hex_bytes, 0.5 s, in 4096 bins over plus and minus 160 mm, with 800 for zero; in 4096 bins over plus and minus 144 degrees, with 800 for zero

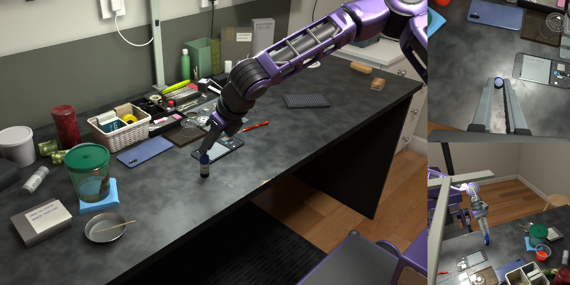R -19 521 782, -38 88 30, 62 0 79, 14. Camera 614, 0 54 84, 100 0 0

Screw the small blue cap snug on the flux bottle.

8087F9801800800800A51
